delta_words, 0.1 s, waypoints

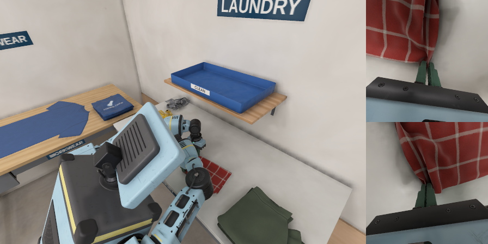R -40 846 675, 18 98 -11, 74 -21 -64, 2. L 42 845 797, 4 99 -10, -75 9 65, 7. Base. Camera 860, -3 59 80, 100 6 0

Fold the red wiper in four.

R right 3 down 3 near 2 tipaway 0 close 2 L down 4 tipleft 1 close 2 B500500500
